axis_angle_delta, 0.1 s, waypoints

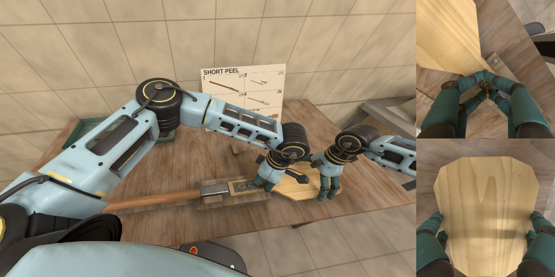R 470 -279 861, 0 0 -100, -91 -42 0, 112, tips 19 -74 125, 19 78 124, -19 78 123, -19 -75 125. L 382 -99 889, 0 1 -100, -96 29 0, 0, tips 18 4 129, 19 -9 131, -19 -3 130, -19 11 131. Base. Head 17 49. Camera 129 21 1357, 63 20 -75, 30 -96 0

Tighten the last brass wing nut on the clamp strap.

right position: 0.0 0.0 -0.2; rotation: 0.04 -0.01 -1.00 0.5; thumb: 0.0 -0.2 -0.1; index: 0.0 0.1 -0.1; middle: 0.0 0.1 -0.1; ring: 0.0 -0.2 -0.1
left position: 0.0 0.1 0.6; rotation: -0.49 -0.08 -0.87 0.4; gripper: 0.1; thumb: 0.0 0.2 0.0; index: 0.0 -0.1 0.0; middle: 0.0 -0.1 0.0; ring: 0.0 0.2 0.0
base: 0.0 0.0 0.0
head: -0.3 0.0
